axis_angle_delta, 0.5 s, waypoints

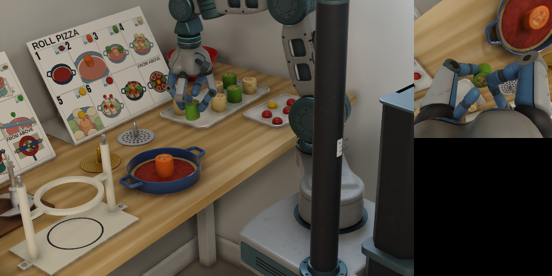R 526 -3 121, 1 1 -100, 88 48 1, 31, tips 0 -24 157, 21 0 125, 0 25 158, -21 0 125. Camera -734 980 812, 70 -57 -44, -65 -76 -5

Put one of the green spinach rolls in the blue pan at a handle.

position: -6.2 8.5 -1.0; rotation: -0.04 0.01 -1.00 15.5; gripper: 1.6; thumb: 0.0 0.7 -0.2; index: 0.0 0.0 0.0; middle: 0.0 -1.3 -0.5; ring: 0.0 0.0 0.0
